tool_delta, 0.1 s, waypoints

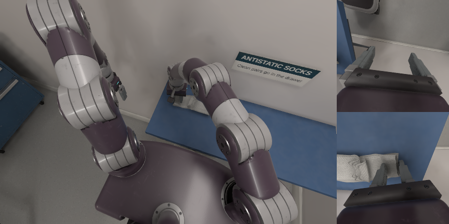R 48 753 459, 6 100 -1, -99 6 16, 35. L -258 662 435, 0 100 0, -94 0 33, 94. Base. Camera 1567, 0 89 45, 100 0 0

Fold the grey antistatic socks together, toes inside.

R501501504500500500493 L500500500500500500500 B500500500
